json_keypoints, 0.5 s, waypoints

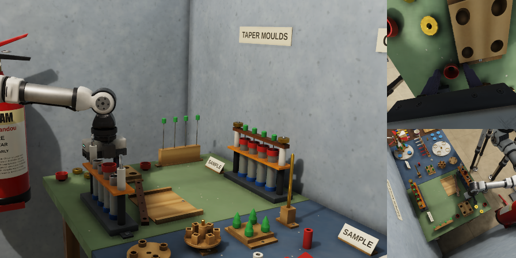R 692 30 822, 0 0 -100, 85 -52 0, 54. Base. Camera -181 -710 1237, 86 46 -23, 48 -88 3
{"arm": {"points": [691.9, 29.7, 941.8, 660.4, 49.4, 821.8, 723.7, 11.0, 821.7]}, "base": [0.0, 0.0, 0.000]}

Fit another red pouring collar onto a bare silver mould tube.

{"arm": {"points": [691.8, 30.0, 942.2, 673.9, 41.3, 822.2, 709.8, 19.5, 822.1]}}
